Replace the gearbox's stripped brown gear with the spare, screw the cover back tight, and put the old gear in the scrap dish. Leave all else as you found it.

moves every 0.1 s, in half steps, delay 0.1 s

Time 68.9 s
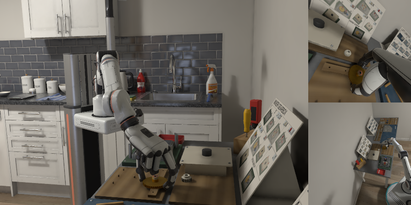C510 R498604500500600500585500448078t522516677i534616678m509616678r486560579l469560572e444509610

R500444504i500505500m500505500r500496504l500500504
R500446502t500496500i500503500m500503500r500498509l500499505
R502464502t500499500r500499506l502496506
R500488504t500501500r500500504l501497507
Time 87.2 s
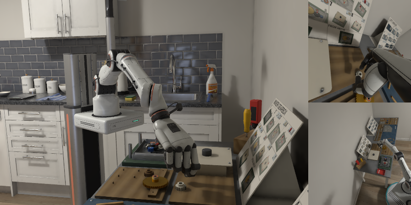C510 R520600498501600501555501416015t524541655i525592656m509562605r486557594l469556585e458508614

R492496483498530502500
R493498487498524502500
R493498491498516502500
R496498498498508502500
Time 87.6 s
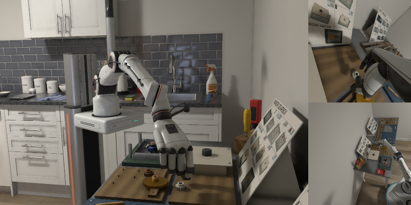C510 R518600494501600501535500406015t524541655i525592656m509562605r486557594l469556585e460510614

hold
hold
R500496502500500502500
hold
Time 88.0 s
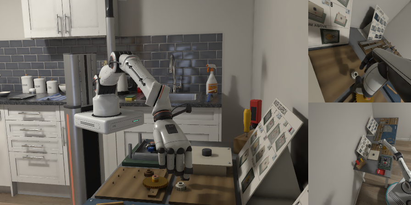C510 R518600493501600500532500405015t524541655i525592656m509562605r486557594l469556585e460510614

R500498502
hold
hold
R500498504
hold
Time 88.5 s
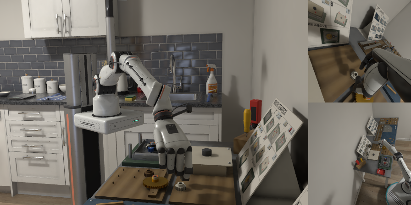C510 R518600493500600500532500405015t524541655i525592656m509562605r486557594l469556585e460510614

hold
hold
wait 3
R502512502
R504526502
